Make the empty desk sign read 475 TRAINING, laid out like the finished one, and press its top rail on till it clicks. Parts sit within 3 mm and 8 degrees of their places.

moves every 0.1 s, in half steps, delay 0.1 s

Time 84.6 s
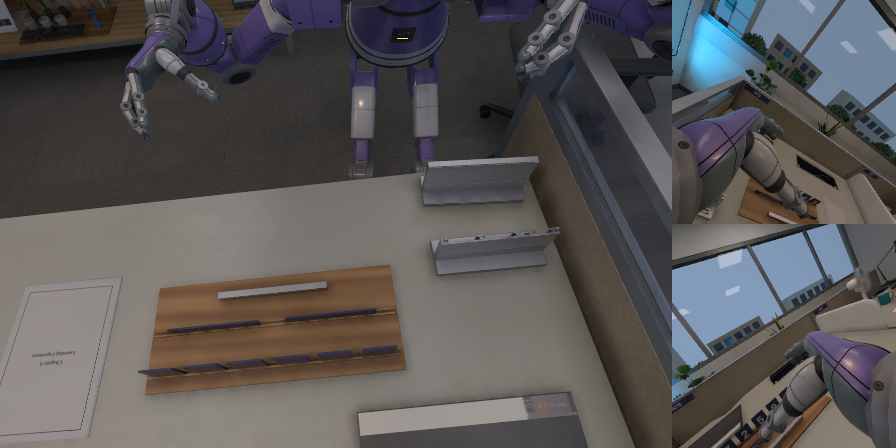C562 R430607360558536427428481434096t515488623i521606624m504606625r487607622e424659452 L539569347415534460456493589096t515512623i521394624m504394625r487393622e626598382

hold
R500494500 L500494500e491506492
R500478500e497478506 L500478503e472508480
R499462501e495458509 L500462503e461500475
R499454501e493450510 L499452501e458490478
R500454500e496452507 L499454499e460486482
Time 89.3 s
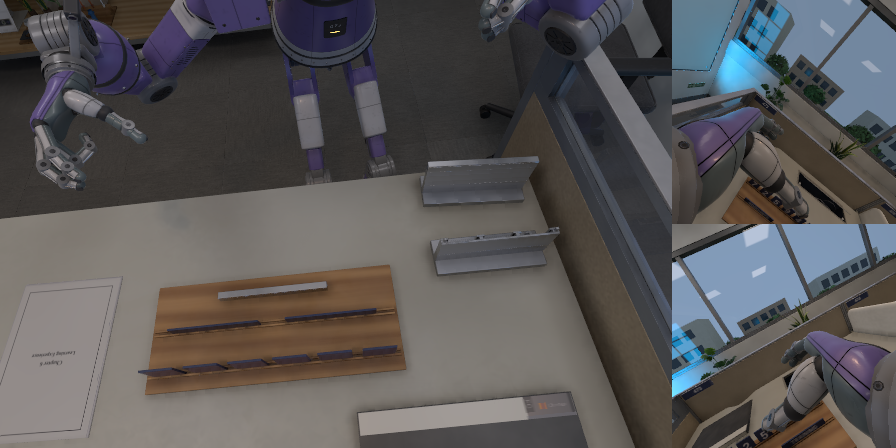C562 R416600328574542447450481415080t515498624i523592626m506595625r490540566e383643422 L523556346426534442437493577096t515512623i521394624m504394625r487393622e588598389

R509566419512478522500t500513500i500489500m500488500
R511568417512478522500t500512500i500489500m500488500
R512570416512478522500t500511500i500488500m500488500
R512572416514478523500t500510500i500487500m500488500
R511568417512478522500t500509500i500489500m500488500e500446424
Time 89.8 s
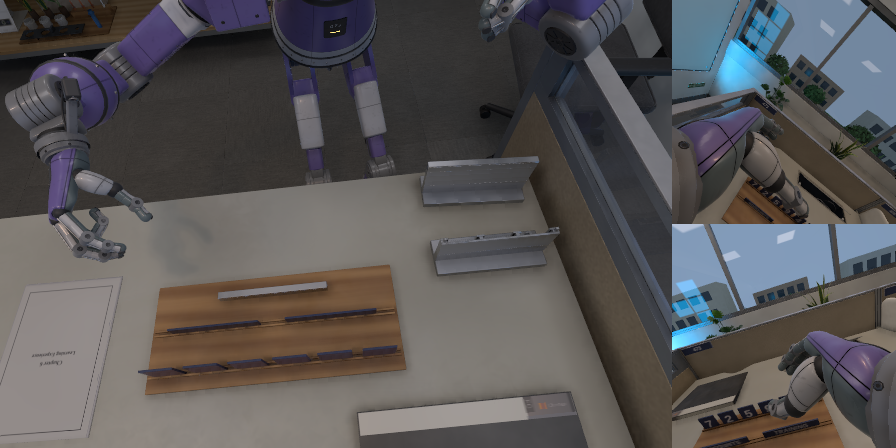C562 R419618308573561469473484405043t515517624i524574626m506576625r490540566e377630411 L523556346426534442437493577096t515512623i521394624m504394625r487393622e588598389

R508568418512480522500t500510500m500495500e523474413
R508566418512480522500t500505500m500494500e547500405
R511568417512480522500t500504500
R515570416511478524500t500502499i500498499m500498499
R518572421509478522500t501510497i499494498m500496498r500500499
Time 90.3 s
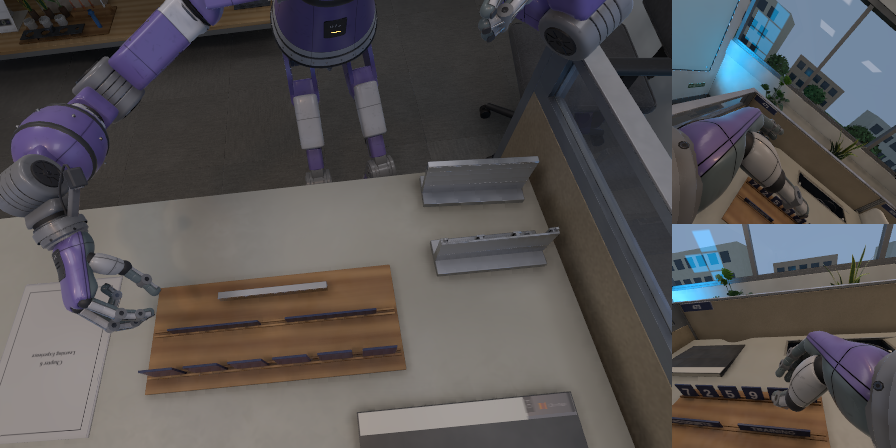C562 R420635290564576489492492401021t515528625i524563626m506565626r490540566e385624388 L523556346426534442437493577096t515512623i521394624m504394625r487393622e588598388

R517572434508482518500t500501500i500499500m500499500r500500501
R515570451506490514500t500505499i500498499m500496499r500500499
R513558471503496508500t501510497i499495499m500494498r500500497
R508542486t500498501i500503501m500502501r500500501
R503520494r500500502
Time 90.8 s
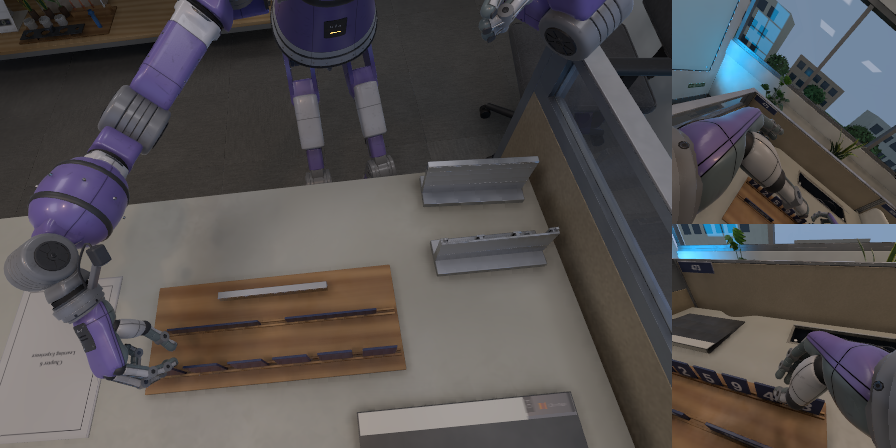C562 R423655274553585504508500400006t516537622i523558624m506559624r490540564e403623369 L523556346426534442437493577096t515512623i521394624m504394625r487393622e588598388

Ri501505501
R500500500500500500500
hold
hold
hold
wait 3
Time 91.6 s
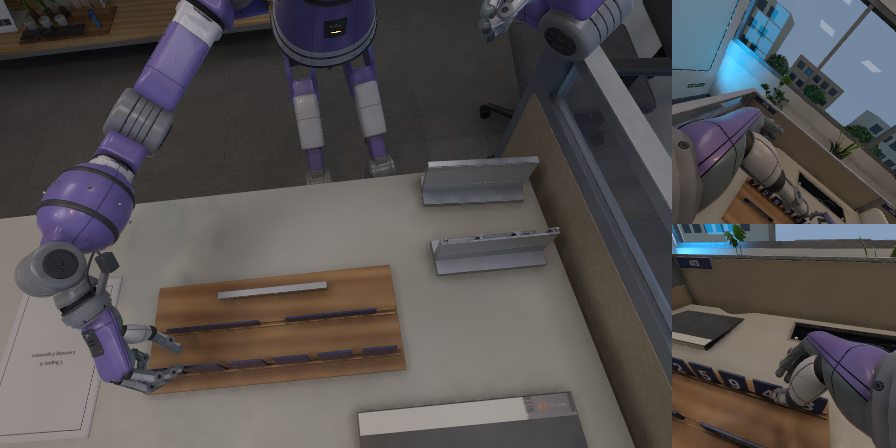C562 R424657273553585504508500400017t515531624i524563625m506563625r490540566e404623368 L523556346426534442437493577096t515512623i521394624m504394625r487393622e588598388

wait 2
R515508495
R529518492500498500500
R532528492
R528530493t500503500i500497500m500497500
R520530496t500505500i500495500m500495500
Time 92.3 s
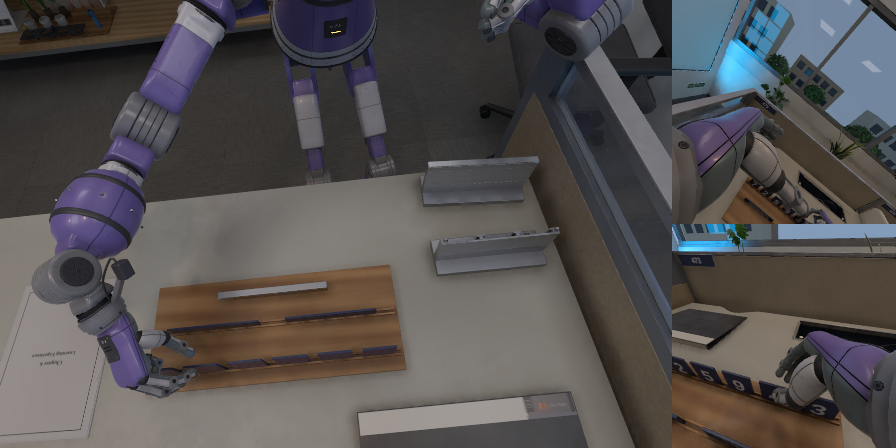C562 R429661272553585505509500400016t515531624i524563625m506563626r490540566e407624367 L523556346426534442437493577096t515512623i521394624m504394625r487393622e588598388

R513524498t500505500i500495500m500494500
R503514500t500505500i500495500m500494500
Rt500504500i500495500m500494500
Rt500504500i500495500m500494500
R500500500t499500500i500496500m500499499
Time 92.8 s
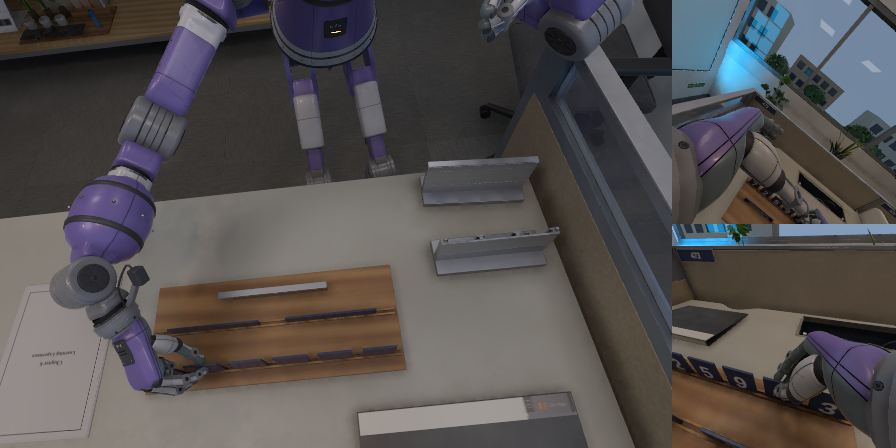C562 R431666271553585505509500400002t515538625i524555626m506554626r490540566e409626367 L523556346426534442437493577096t515512623i521394624m504394625r487393622e588598388

Rt500505498i499498499m500498498r500500499
Rt501510496i499498498m500496497r500500497
Rm500496498
Ri499496498r500500497
R500496500i499496499m499495498r500500497
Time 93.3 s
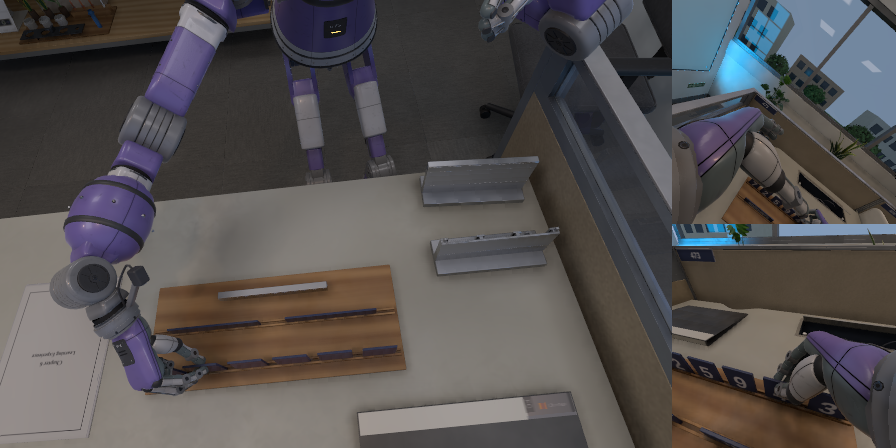C562 R431666271552585505509500400000t515539624i524554625m507554625r490540563e409626367 L523556346426534442437493577096t515512623i521394624m504394625r487393622e588598388

R500474500
R500446500r500500497
R500418500
R509404502r500501497
R533412514
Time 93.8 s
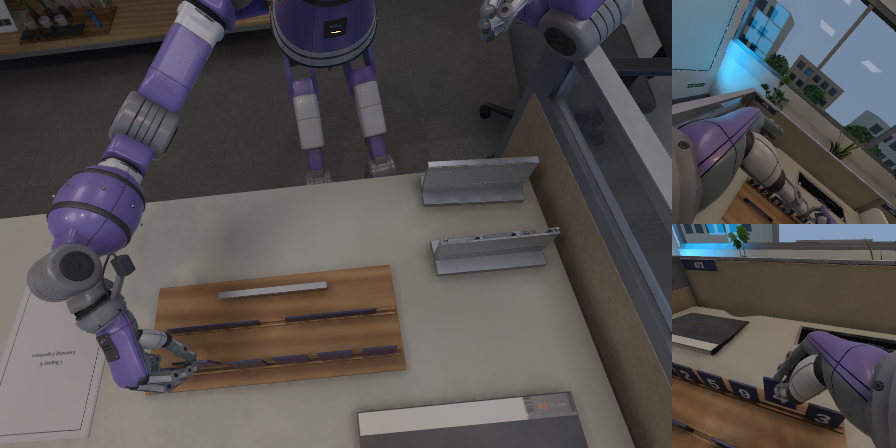C562 R431653271552585505509500400000t515539624i524554625m506553625r490540559e407623366 L523556346426534442437493577096t515512623i521394624m504394625r487393622e588598388

R562430524500498503500
R586460533m500496498r500501498e488508513
R599482537500500503500
R604496541
R607496541
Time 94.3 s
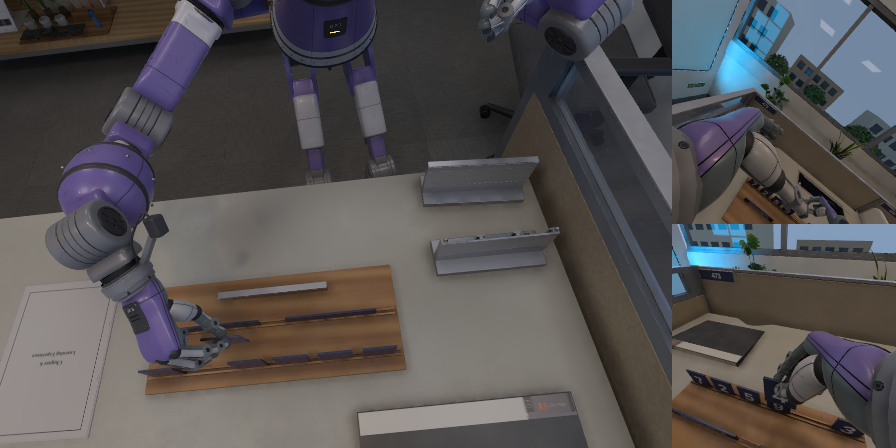C562 R450641279550586504509500400000t515539624i524554625m506553625r490542556e403623368 L523556346426534442437493577096t515512623i521394624m504394625r487393622e588598389

R604496541500500503500
R604496541
R602496539
R604496538501498501500
R605496539500498503500
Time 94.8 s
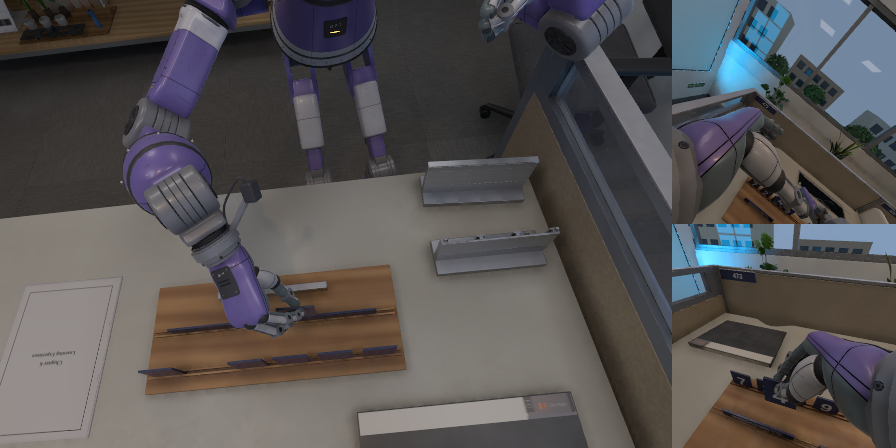C562 R477640289549587504509500400000t515539624i524554625m506553625r490542556e409628367 L523556346426534442437493577096t515512623i521394624m504394625r487393622e588598389

R605496539
R602496539500500503500
R604496541500500503500e560502479
R607496541
R602496539500500503500
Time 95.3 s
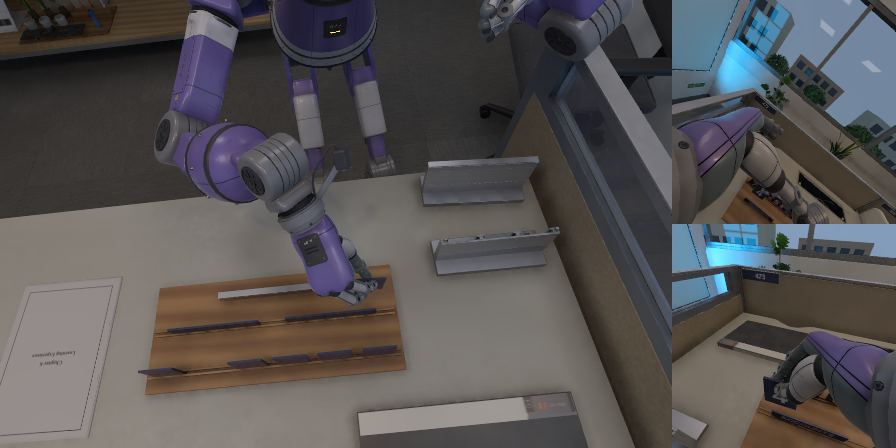C562 R505639300546588504509500400000t515539624i524554625m506553625r490542556e424631362 L523556346426534442437493577096t515512623i521394624m504394625r487393622e588598389

R604496541
R605496542499500504500
R602496539
R605494539e583486492
R602496539500500503500
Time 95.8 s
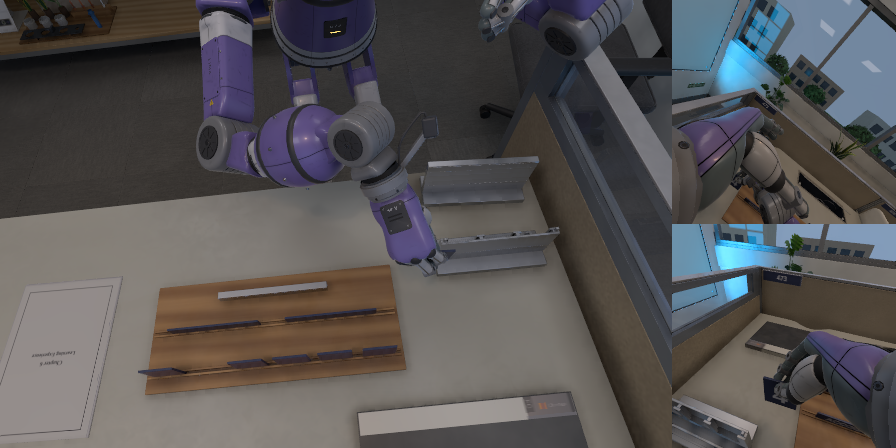C562 R532638310544590504509500400000t515539624i524554625m506553625r490542556e444630359 L523556346426534442437493577096t515512623i521394624m504394625r487393622e588598388

R604496541
R605496542499500501500
R605496542499500501500e584466506
R605496542499500504500e577442502
R601496538e572428501
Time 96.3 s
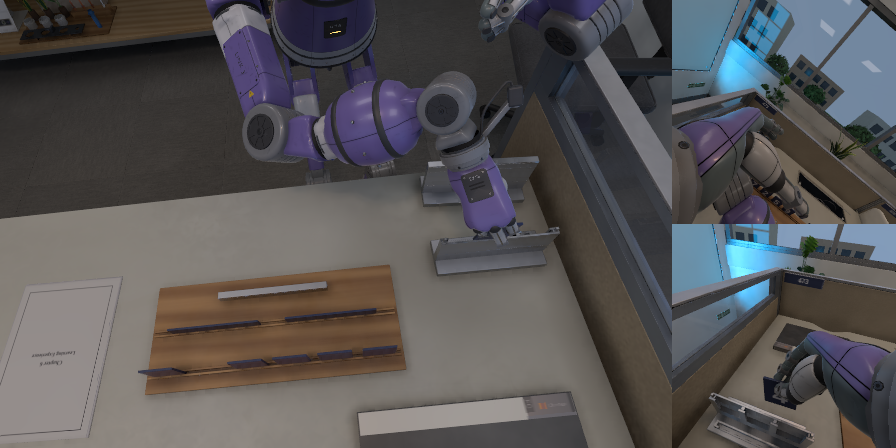C562 R559637321542591504509500400000t515539624i524554625m506553625r490542556e467625360 L523556346426534442437493577096t515512623i521394624m504394625r487393622e588598388

R598500538e568426506
R585508532499500501500e564436513
R557522520e544460514
R526532510e519484506
R506526503e500498500
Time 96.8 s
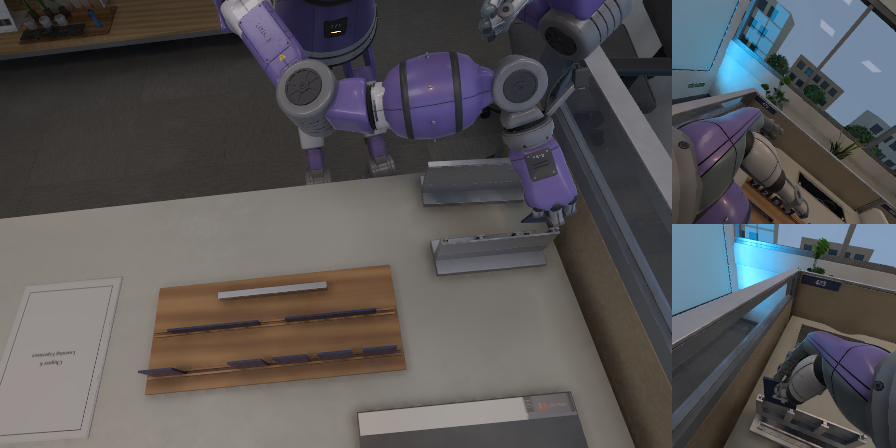C562 R580640329540592503509499400000t515539624i524554625m506553625r490542556e484609362 L523556346426534442437493577096t515512623i521394624m504394625r487393622e588598388

Re499500499
R500502500
hold
hold
hold
R500504500492500500500e496492496
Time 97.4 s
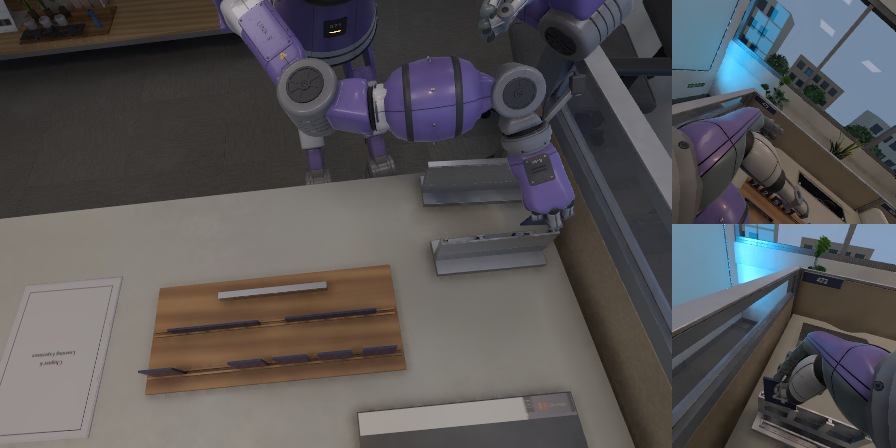C562 R580642329540592503509499400000t515539624i524554625m506553625r490542556e484608362 L523556346426534442437493577096t515512623i521394624m504394625r487393622e588598389

R501510499482500499500e495486493
R501512499483500501500e496488496
R500512500e497490497
R501508496t500508498r500501500e501490499
R502504491e503490500
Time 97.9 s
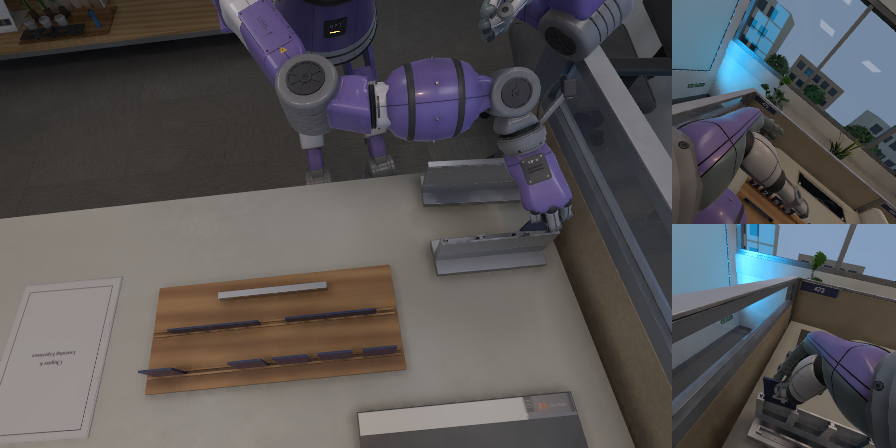C562 R580645328540592494509490401000t515539624i524554625m506553625r490542556e483606361 L523556346426534442437493577096t515512623i521394624m504394625r487393622e588598389

R507500495e507492504
R511502500501500499500
R504512501501500493500
R494524500501500484500
R484532499501500482500
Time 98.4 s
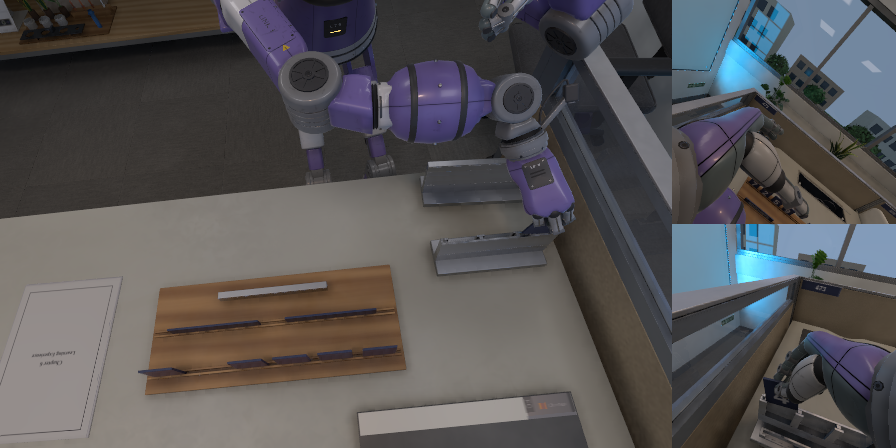C562 R582646328543590495509490401000t515539624i524554625m506553625r490543556e484605362 L523556346426534442437493577096t515512623i521394624m504394625r487393622e588598389

R484538499501500482500
R492538500502500489500
R497534503
R500522503
hold
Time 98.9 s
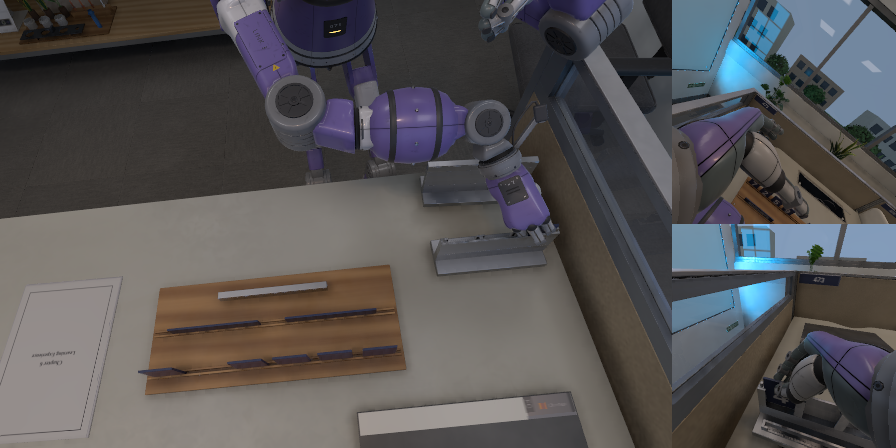C562 R580655328552585496508491401000t515539624i524554625m506553625r490543556e477614360 L523556346426534442437493577096t515512623i521394624m504394625r487393622e588598389

hold
hold
R500498500t500504499i499498499m500498499
R499498499t500499500i500499500m500499500
R499496499i500501500m500501500e496492496
R497496500t500499500i500502500m500502500
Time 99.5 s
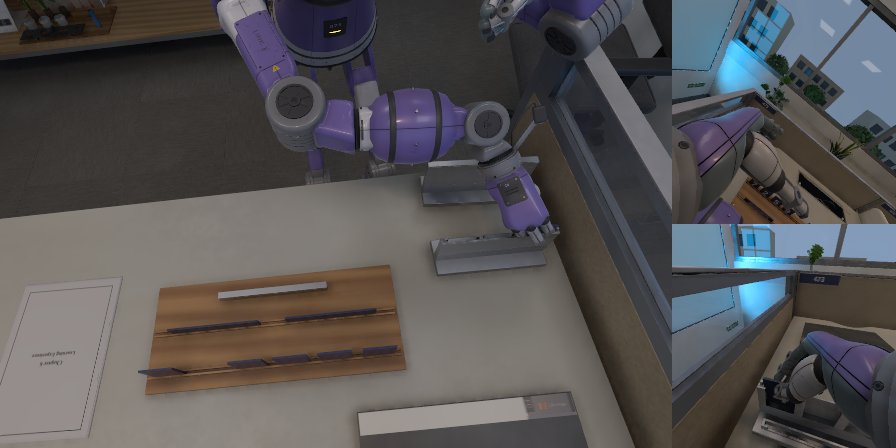C562 R579655328552585496508491401001t515538625i524555625m506554625r490543556e477615360 L523556346426534442437493577096t515512623i521394624m504394625r487393622e588598389

Rt500498500i500503500m500503500
R500498500t500497500i500503500m500503500
Rt500494500i500506500m500507500r500499504
Rr500499505
Ri500504500r500499505
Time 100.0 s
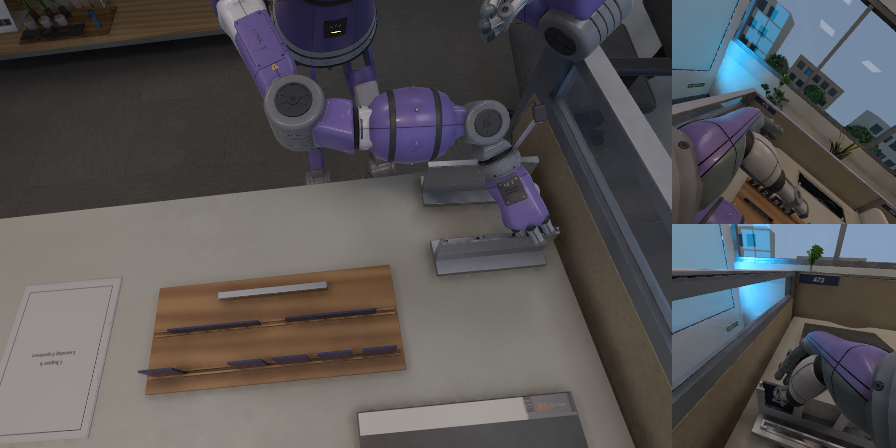C562 R579654328552585496508491401010t515534625i524559625m506559625r490543557e477614360 L523556346426534442437493577096t515512623i521394624m504394625r487393622e588598389

Rr500499505
R497494500t500497500i500503500m500503500r500499504
R487478499502500504500t500496500i500504500m500504500r500499504
R476470497502500510500
R463480496504500517500
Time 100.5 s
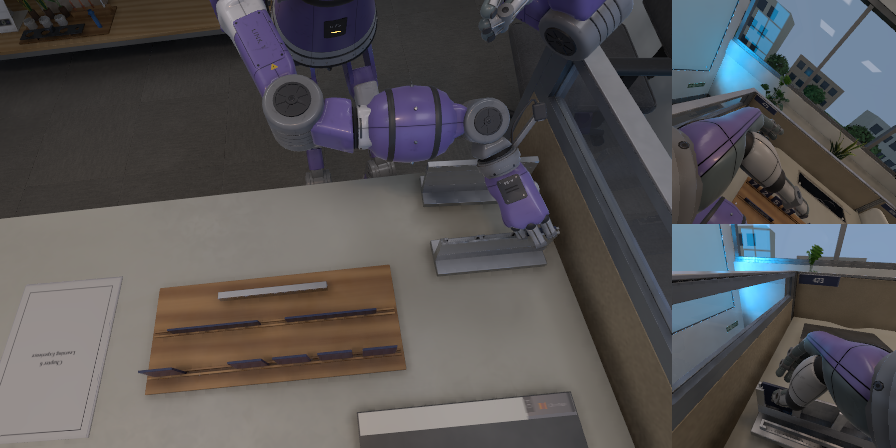C562 R578653328551586496508491401021t515529625i524565625m506565625r490541565e476612359 L523556346426534442437493577096t515512623i521394624m504394625r487393622e588598389

R456494495507500522500
R454502493508500524500e485474489
R457502493508500524500
R464502494507500520500
R474500498503500514500
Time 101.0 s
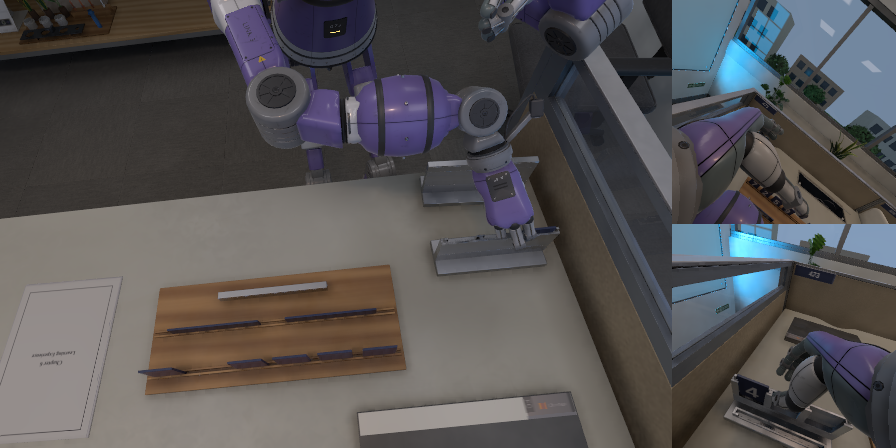C562 R567651327535594501509498400024t515527625i524567625m506567626r490540566e472606356 L523556346426534442437493577096t515512623i521394624m504394625r487393622e588598389

R487500499502500507500
hold
hold
hold
R498518496501500496500
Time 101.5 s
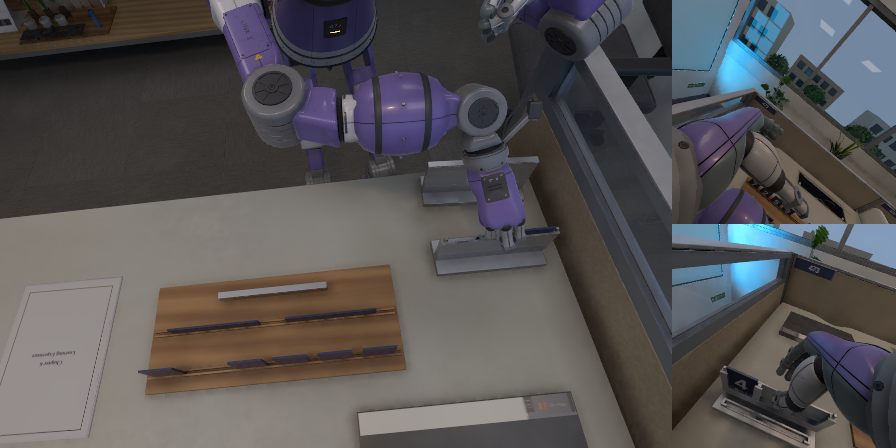C562 R563651326529596503509500400024t515527625i524567625m506567626r490540566e471605356 L523556346426534442437493577096t515512623i521394624m504394625r487393622e588598389

R495534493500500492500
R494542492501500493500
R498536496500500494500t500505500i500497500m500497500
R499532499t500507500i500495500m500495500
R500528500i500495500m500495500
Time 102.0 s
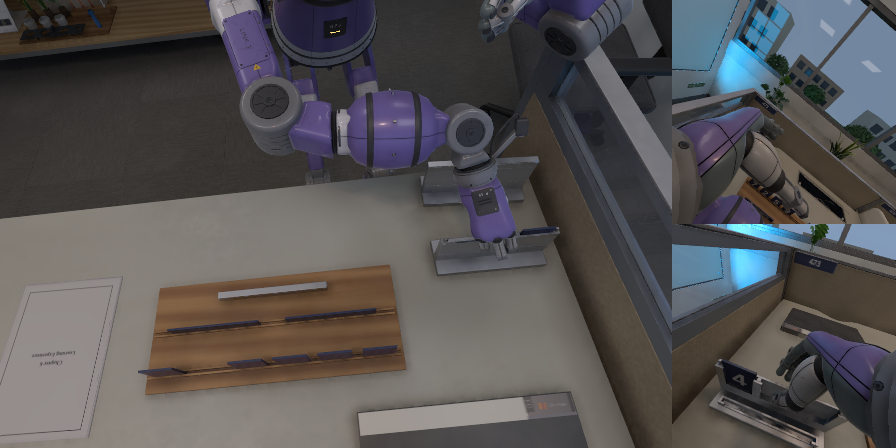C562 R563659325534594503509500400021t515529625i524565625m506565626r490540566e469611356 L523556346426534442437493577096t515512623i521394624m504394625r487393622e588598389

R500516500t500505500i500495500m500494500
Rt500505500i500495500m500494500
Rt500505500i500495500m500494500
Rt500505500i500494500m500494500
Rt500505500i500494500m500494500
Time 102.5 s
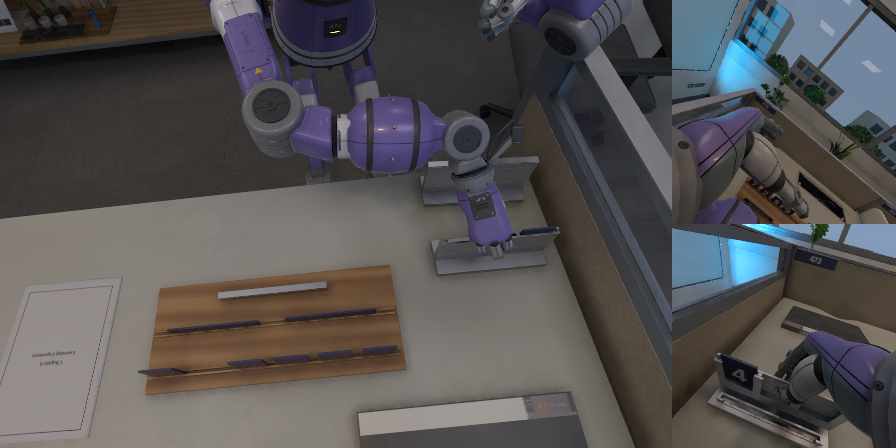C562 R563662325534594503509500400003t515538625i524557626m506556626r490540566e469613357 L523556346426534442437493577096t515512623i521394624m504394625r487393622e588598389

Rt500502499m500498499
Rt501508497i499497498m500496497r500500499
Rt502516493i498494496m499493495r500500497
R500498500t502521491i497491495m499490494
R500494500t502519492m499490495r500500497
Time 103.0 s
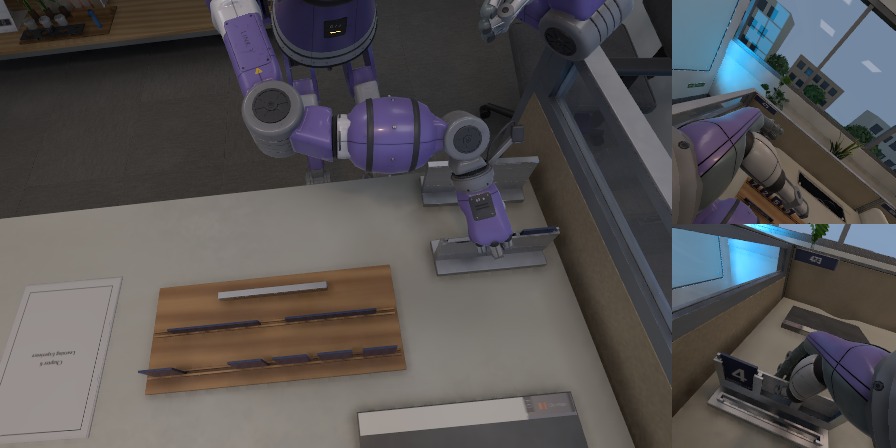C562 R563662325534594503509500400000t515540624i524554625m506554625r490541564e469613357 L523556346426534442437493577096t515512623i521394624m504394625r487393622e588598389

R499490499r500500497
R499488499e500488497
Ri499491497r500500497e500488497
hold
Rr500501497
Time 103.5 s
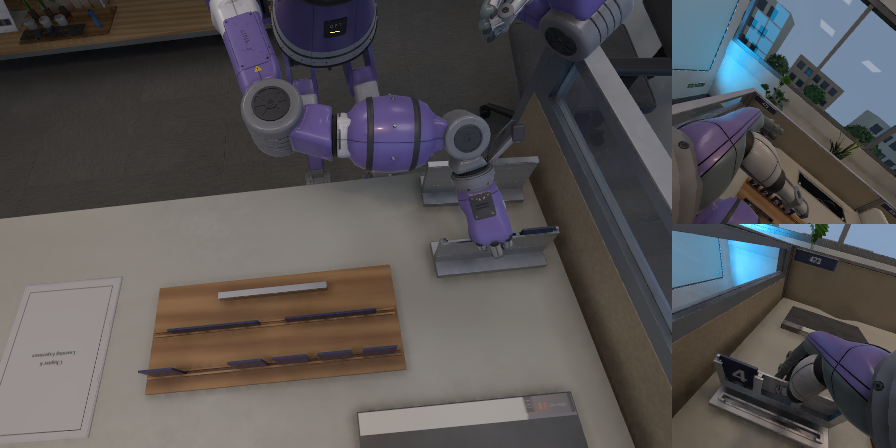C562 R563661325534594503509500400000t515540624i523554625m506554625r490541560e469612356 L523556346426534442437493577096t515512623i521394624m504394625r487393622e588598389

hold
hold
R500492497r500501498
R500490492
R501490484
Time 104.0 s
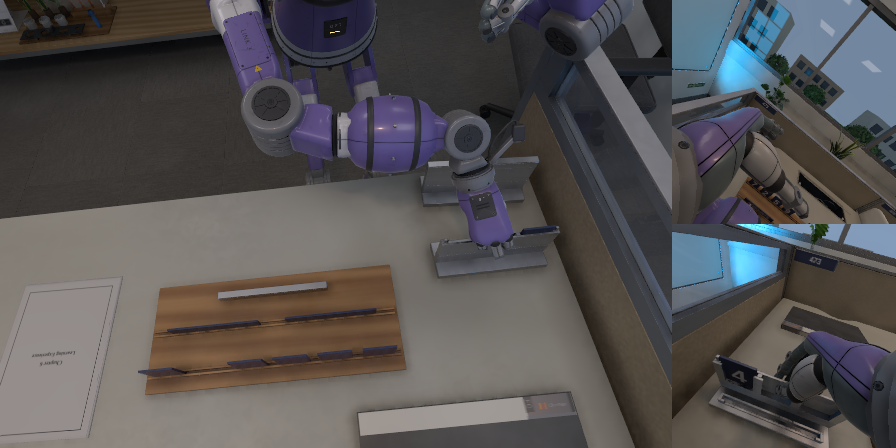C562 R563661324534594503509500400000t515540624i524554625m506554625r490542556e469612356 L523556346426534442437493577096t515512623i521394624m504394625r487393622e588598389

R502492477
R502490472
R502490472
R500492473
R502496477
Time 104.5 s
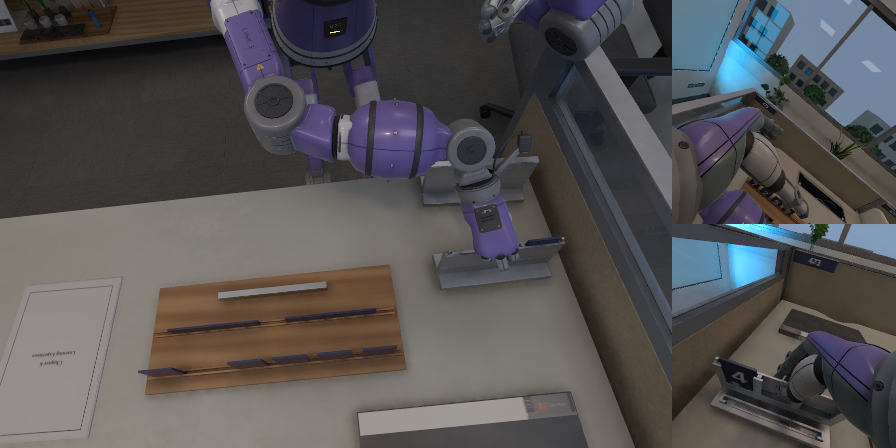C562 R563660318534594503509500400000t514540624i524554625m506554626r490542556e470611357 L523556345426534442437493577096t515512623i521394624m504394625r487393622e588598389

R501498482
R500500489
R498502496
R499502499
R500500500
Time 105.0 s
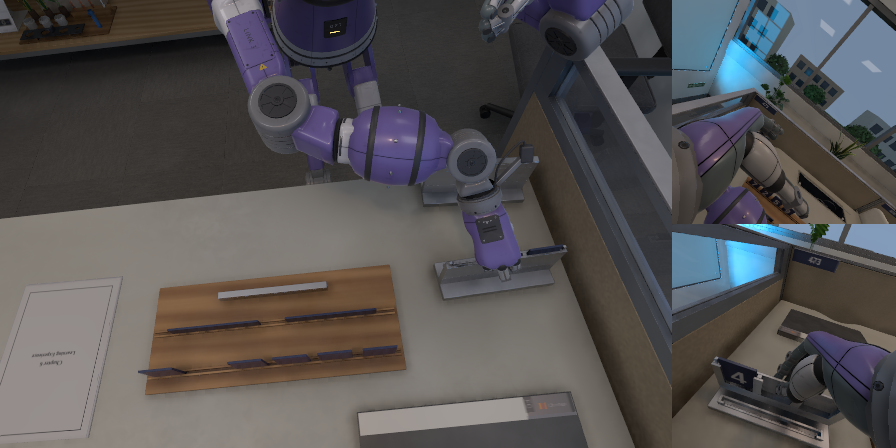C562 R564661315534594503509500400000t514540624i524553625m506554626r490542556e472611357 L523556345426534442437493577096t515512623i521394624m504394625r487393622e588598389

R500504500t503514495i498494498m499492496r500501500
Rt501505498i499498499m500497498r500501500
Rt500499500i500501500m500501500r500499500
Rt500498500m500501500r500499500
R500502503t500498500i500501500m500501500
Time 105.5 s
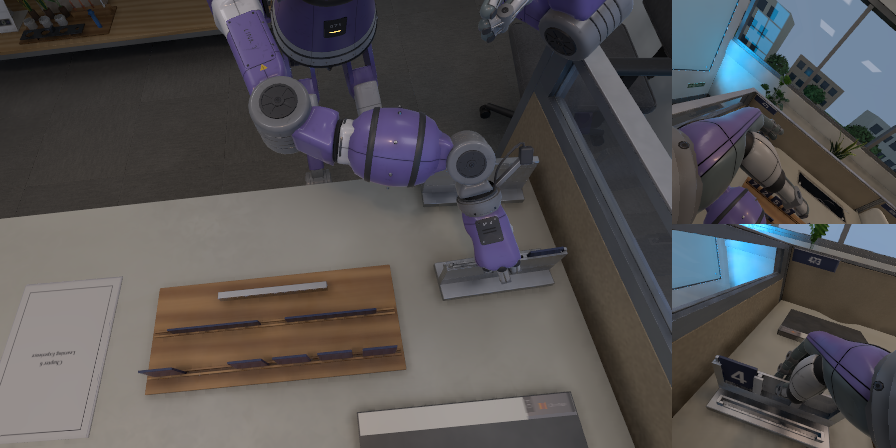C562 R564662314534594503509500400002t514539624i524556626m506556626r490542556e472612357 L523556346426534442437493577096t515512623i521394624m504394625r487393622e588598389

R500502503t500497500i500502500m500502500
Rt500494500i500505499m500505499r500500502
Rt500490500i500511499m500511499r500499505
Rm500508499r500498507
Rt501495500i500505500m500504500r500498506
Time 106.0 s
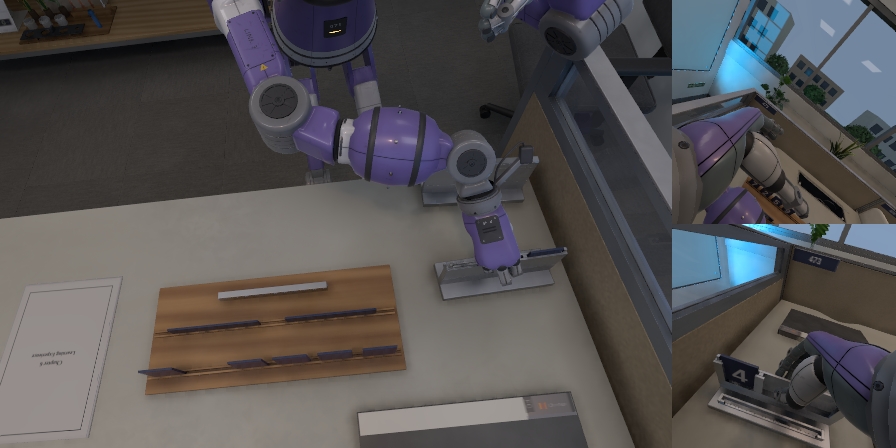C562 R564662315534594503509500400019t514531624i524564625m506565625r490541559e472612357 L523556346426534442437493577096t515512623i521394624m504394625r487393622e588598389

Rr500499505
Rr500500503
R499498501
Ri500500501
hold
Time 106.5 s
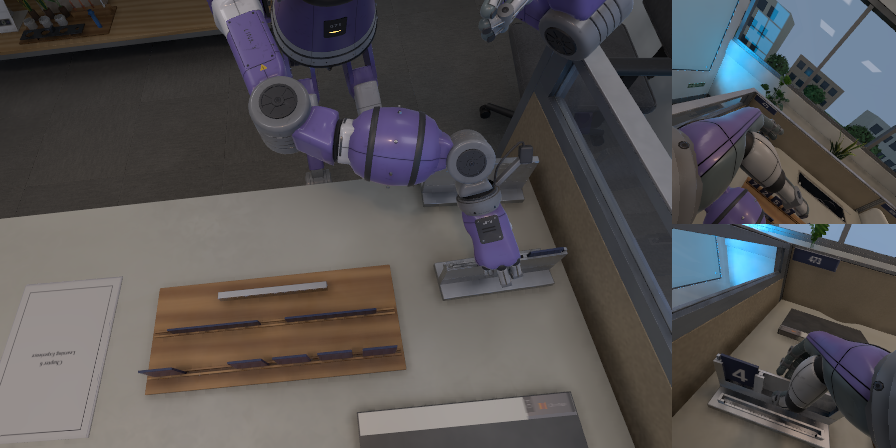C562 R564662315534594503509500400024t515528624i524567625m506567625r490540566e472612357 L523556346426534442437493577096t515512623i521394624m504394625r487393622e588598389

hold
hold
R497474500
R494450500t500501501i500496500m500497500e491468489
R483434498t500501500i500497499m500499500
R469438496499500501500t501508498i499494498m500496498r500500499
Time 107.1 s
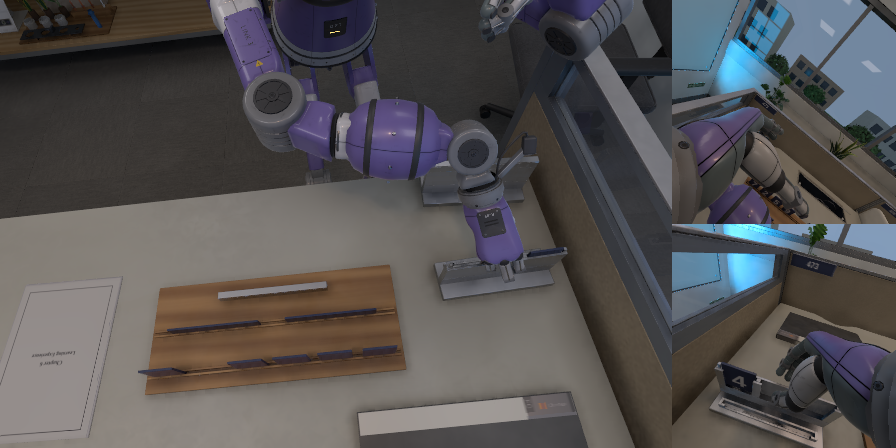C562 R563655315534594503509500400022t515528624i524565626m506565625r490540566e471609356 L523556346426534442437493577096t515512623i521394624m504394625r487393622e588598389

R436458490496502504500t500501500i500499500m500499500r500500501
R406484487493502507500t500507498i500496499m500496499r500500499e417488478
R392500485492500509500t501512496i499494498m500494498r500500497e403492482
R389502485490500507500t500499501i500501501m500500501r500500501e399496489
R392504485490502507500t500498501i500501501m500501501r500500501e404496496
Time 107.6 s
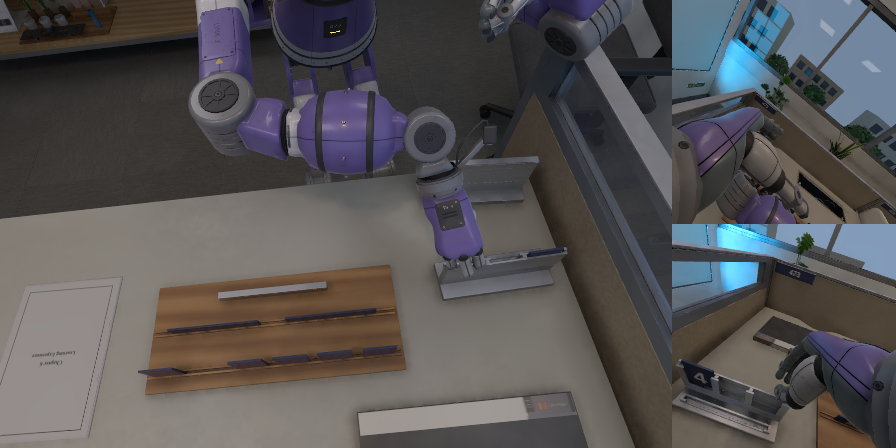C562 R542648312530595497508494400004t516539621i523558623m506559623r490540564e453604351 L523556346426534442437493577096t515512623i521394624m504394625r487393622e588598389

R390504486492502509500t499492503i501504502m500503502r500500502e404494501
R392502485492500509500e406496508
R392502485492500509500i500502500e409494514
R390502484492502509500e409492520
R393502486492502509500e412494525
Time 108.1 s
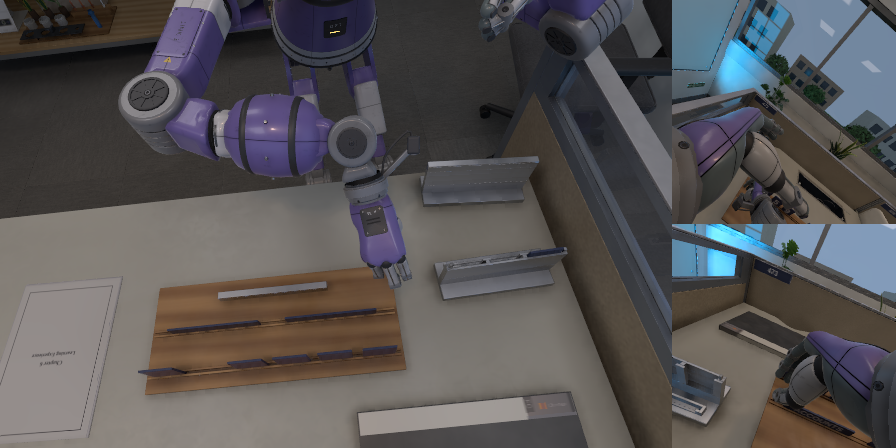C562 R513648308523597488507486401016t515531625i524562625m506563626r490540566e428603353 L523556346426534442437493577096t515512623i521394624m504394625r487393622e588598389

R389502485490502507500e408494532
R390504486490502507500e411496538
R390502486492502509500e420494540
R393502486493500507500e423496546
R395502485492500506500e428494548
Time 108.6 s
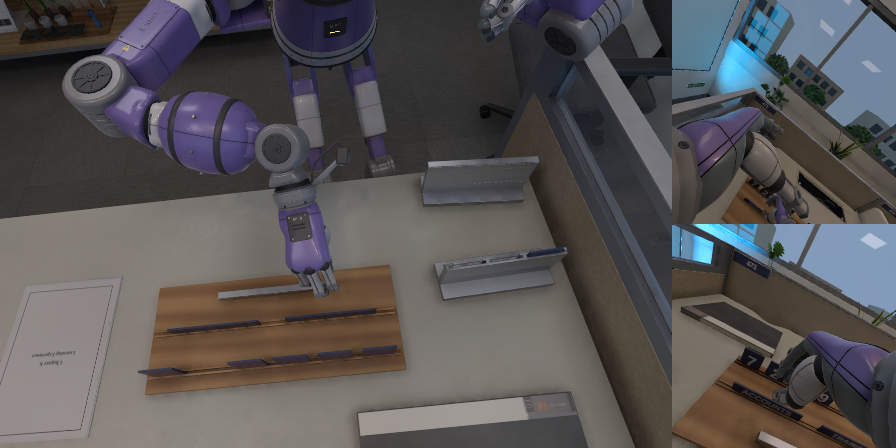C562 R484649304516597480507479403016t515531625i523563625m506563626r490540566e405601361 L523556346426534442437493577096t515512623i521394624m504394625r487393622e588598389

R392502485490502507500e430492553
R392502485490502507500
R389502485490502507500
R389502485490502507500
R392502485490502507500
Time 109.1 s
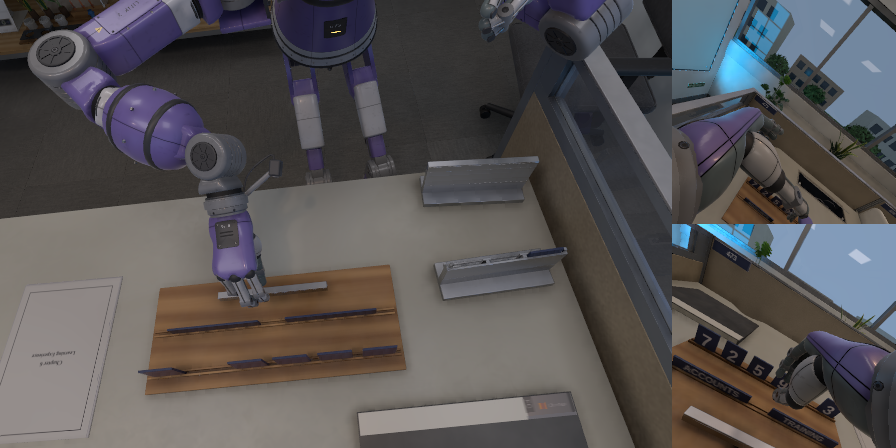C562 R459649300510596472508472404016t515531625i523563625m506563626r490540566e387600375 L523556346426534442437493577096t515512623i521394624m504394625r487393622e588598389

R397510485492502509500
R402522486493502507500
R429544486493500505500e481504529
R458562489e497508506
R488564492499500501500
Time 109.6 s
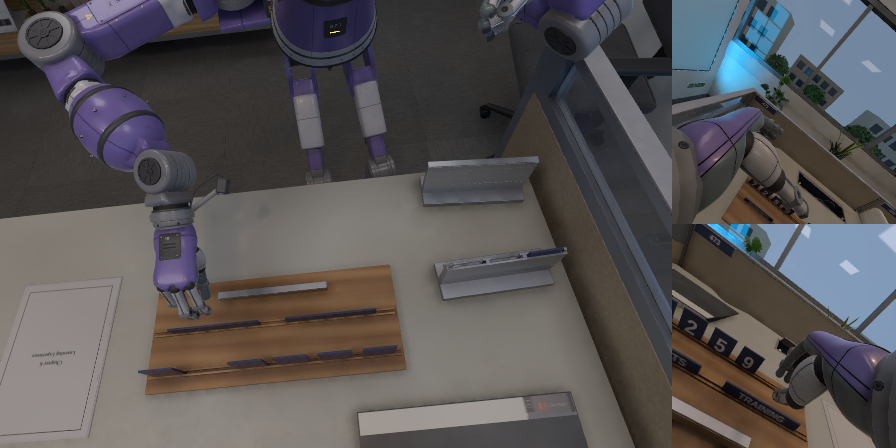C562 R433656296504594465509465407016t515531625i523563625m506563626r490540566e378600388 L523556346426534442437493577096t515512623i521394624m504394625r487393622e588598389

R500552494
R503530497
hold
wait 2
R500500500
hold
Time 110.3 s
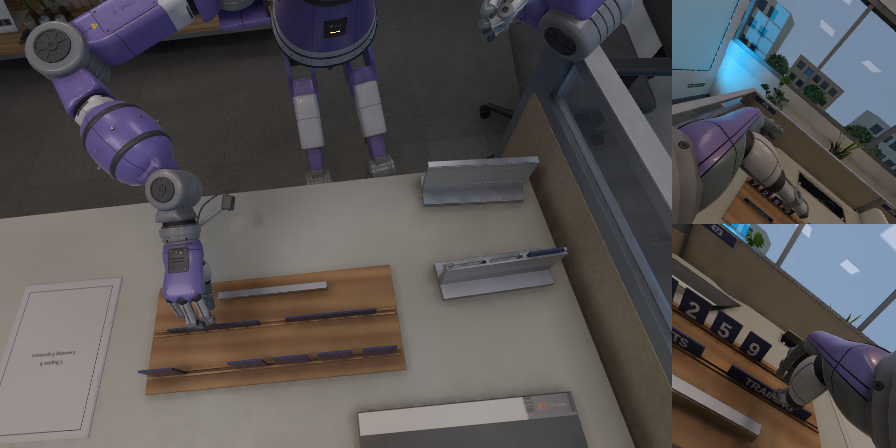C562 R432665294503594465509465407016t515531625i523563625m506563626r490540566e379603386 L523556346426534442437493577096t515512623i521394624m504394625r487393622e588598389

hold
R501514493
R502526486
R504534484499500501500
R502532489t500504500i500498500m500497500
R500528494t500506500i500496500m500494500
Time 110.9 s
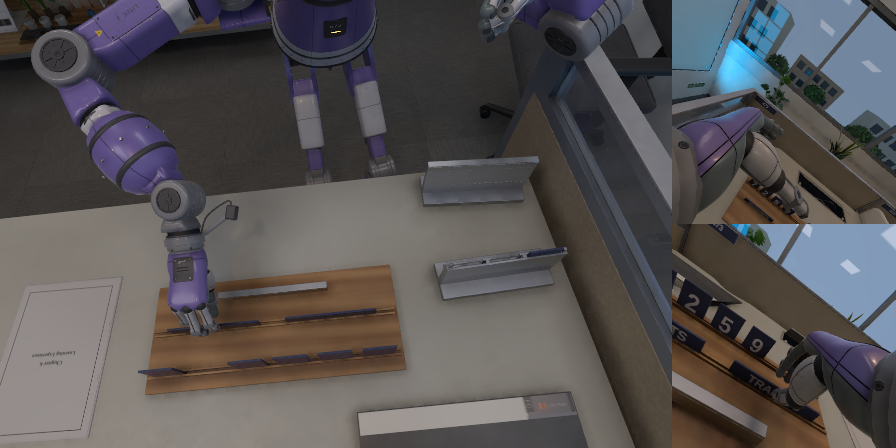C562 R432670292503593465509464407016t515531625i523563625m506563626r490540566e381605384 L523556346426534442437493577096t515512623i521394624m504394625r487393622e588598389

R500522497499500499500t500506500i500495500
R500514500t500506500i500495500m500494500
Rt500505500i500495500m500494500
R500500500t500505500i500495500m500494500
Rt500500499i500495500m500500499
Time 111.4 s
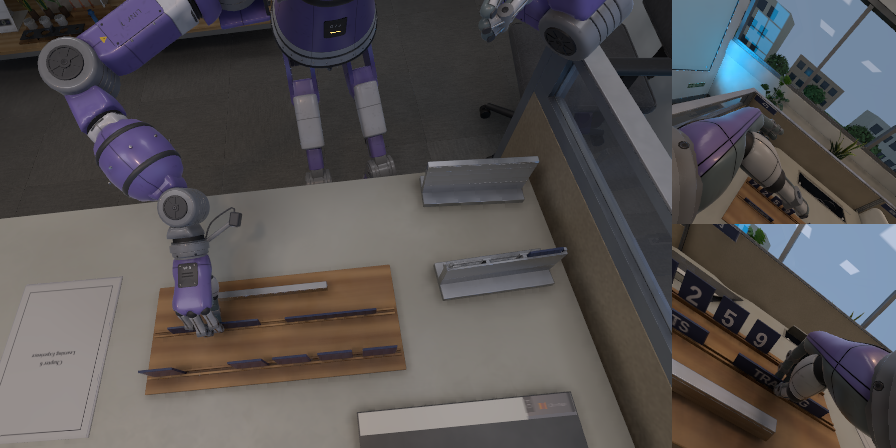C562 R433674291503593464509464407002t515538625i524556626m506555627r490540566e382608383 L523556346426534442437493577096t515512623i521394624m504394625r487393622e588598389

Rt500506498i500499499m500497498
Rt501509497i499499499m500496498r500501498
Rr500500497
Rt501507498r500500497
R500496500i500498499r500500497
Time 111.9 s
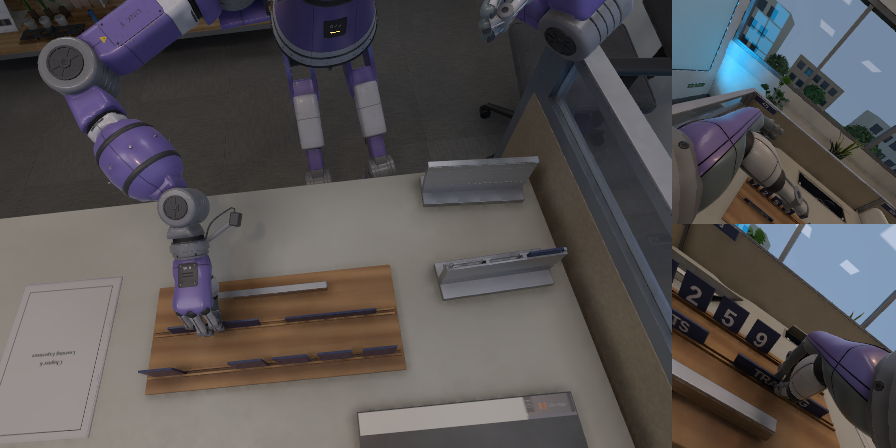C562 R433674291503593464509464407001t515539625i523555626m507554626r490540564e382608383 L523556346426534442437493577096t515512623i521394624m504394625r487393622e588598389

R499478507
R502456515
R513436528
R530430536
R563450538499498501500e504486493
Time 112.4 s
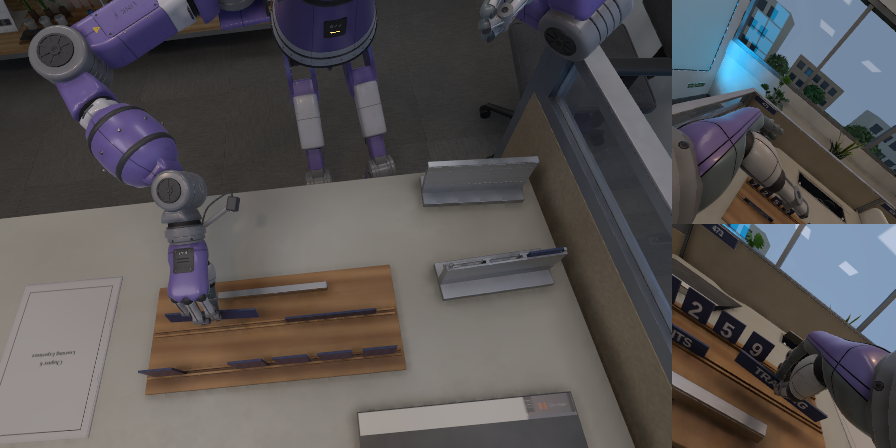C562 R433666295503593464509464407001t516539625i524555625m507554626r490541561e380604386 L523556346426534442437493577096t515512623i521394624m504394625r487393622e588598389

R592476538500496503500e520498469
R605494537499496501500e533510455
R609496538499496501500
R606494538497496503500
R605494537
